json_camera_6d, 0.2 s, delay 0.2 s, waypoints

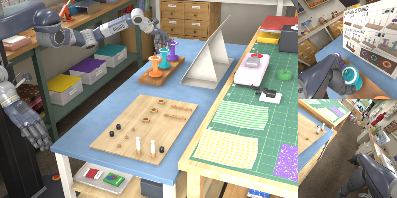R -370 130 1121, 5 87 48, 85 22 -48, 96, tips 15 -12 123, 21 106 124, 4 106 125, -13 107 122, -28 104 102. L 82 -272 1877, 23 93 30, -74 36 -57, 45, tips 15 -6 124, 15 -88 125, 6 -45 63, -10 -42 56, -22 -42 51. Base. Camera 808, -5 -87 -48
{"right": {"position": [-0.370, 0.130, 1.121], "rotation": [0.526, -0.434, 0.732, 0.849, 0.219, -0.481], "gripper": 0.096, "thumb": [0.015, -0.012, 0.123], "index": [0.021, 0.106, 0.124], "middle": [0.004, 0.106, 0.125], "ring": [-0.013, 0.107, 0.122], "little": [-0.028, 0.104, 0.102]}, "left": {"position": [0.082, -0.272, 1.877], "rotation": [0.639, 0.090, -0.764, -0.736, 0.363, -0.572], "gripper": 0.045, "thumb": [0.015, -0.006, 0.124], "index": [0.015, -0.088, 0.125], "middle": [0.006, -0.045, 0.063], "ring": [-0.010, -0.042, 0.056], "little": [-0.022, -0.042, 0.051]}, "base": [0.000, 0.000, 0.000]}

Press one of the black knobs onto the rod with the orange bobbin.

{"right": {"position": [-0.370, 0.130, 1.120], "rotation": [0.526, -0.434, 0.731, 0.849, 0.218, -0.481], "gripper": 0.096, "thumb": [0.015, -0.012, 0.123], "index": [0.021, 0.106, 0.124], "middle": [0.004, 0.106, 0.125], "ring": [-0.013, 0.107, 0.122], "little": [-0.028, 0.104, 0.102]}, "left": {"position": [0.082, -0.272, 1.877], "rotation": [0.640, 0.087, -0.764, -0.736, 0.356, -0.576], "gripper": 0.056, "thumb": [0.015, 0.001, 0.124], "index": [0.015, -0.095, 0.125], "middle": [0.006, -0.045, 0.070], "ring": [-0.010, -0.041, 0.061], "little": [-0.021, -0.040, 0.055]}, "base": [0.000, -0.001, -0.001]}
